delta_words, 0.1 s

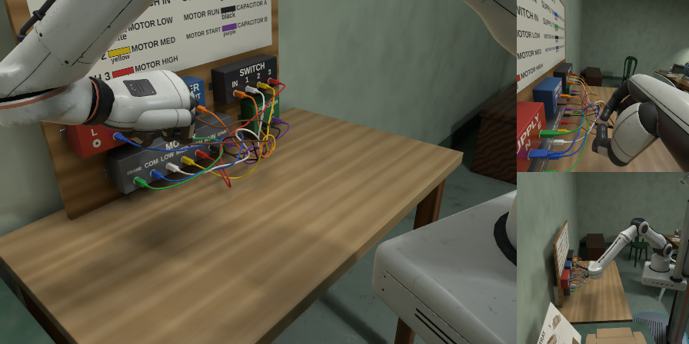R -171 305 721, 2 81 59, 86 -32 41, 0, tips 25 51 154, 26 79 157, 9 65 88, -15 62 79, -32 60 72. Base. Camera 497, -2 48 88, 100 4 0

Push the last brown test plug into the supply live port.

R left 22 up 3 near 4 ccw 4 open 1t502510496i502491495m500500500r500500500l501500500 B500500500
